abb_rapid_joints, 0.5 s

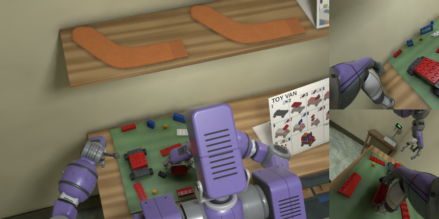R joints 78 30 -57 119 64 -76 -8, 408 26 827, 1 -1 -100, 17 99 0, 59, tips 15 10 125, 23 84 126, 6 84 125, -10 41 58. L joints 88 77 -56 115 66 -61 30, 517 313 892, 0 0 -100, -99 17 0, 74, tips 15 -2 124, 24 -92 125, 6 -91 125, -10 -40 66. Torso joints 347. Base. Camera -371 313 2361, 57 -16 -81, -28 -96 0
T_ROB_R: MoveAbsJ [78.0,30.1,-56.6,119.3,64.0,-76.3,-8.3], vmax, fine, tool0;
T_ROB_R: g_MoveTo 59.0;
T_ROB_R: Set_thumb [15.2,9.6,124.6];
T_ROB_R: Set_index [23.4,83.6,125.8];
T_ROB_R: Set_middle [6.1,83.6,125.5];
T_ROB_R: Set_ring [-10.0,41.3,58.4];
T_ROB_L: MoveAbsJ [87.7,77.0,-55.6,115.4,66.0,-60.7,30.4], vmax, fine, tool0;
T_ROB_L: g_MoveTo 74.1;
T_ROB_L: Set_thumb [15.2,-2.4,124.1];
T_ROB_L: Set_index [24.1,-91.6,125.2];
T_ROB_L: Set_middle [6.4,-91.3,125.1];
T_ROB_L: Set_ring [-9.8,-40.2,66.0];
Set_torso [346.7];
Set_base [0.0,0.0,0.0];

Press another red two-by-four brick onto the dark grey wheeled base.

T_ROB_R: MoveAbsJ [89.7,9.6,-59.9,101.1,68.0,-80.8,-12.8], vmax, fine, tool0;
T_ROB_R: g_MoveTo 44.2;
T_ROB_R: Set_thumb [16.1,24.8,123.5];
T_ROB_R: Set_index [22.7,76.5,125.7];
T_ROB_R: Set_middle [6.1,77.0,124.5];
T_ROB_R: Set_ring [-10.0,42.6,55.9];
T_ROB_L: g_MoveTo 74.3;
T_ROB_L: Set_thumb [15.1,-2.0,124.9];
T_ROB_L: Set_index [24.1,-91.5,125.3];
T_ROB_L: Set_middle [6.4,-91.8,125.4];
T_ROB_L: Set_ring [-9.8,-40.3,65.8];
